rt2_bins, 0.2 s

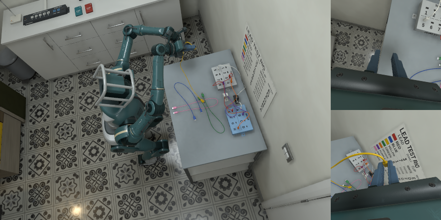R 533 98 499, 86 16 -49, 52 -27 81, 11. L 525 356 177, 44 0 -90, 0 -100 0, 29. Base. Camera 404 -770 1699, -7 41 -91, 97 -19 -16

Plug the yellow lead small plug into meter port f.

0 119 121 169 164 126 118 255 128 128 128 128 128 128 188 128 128 128
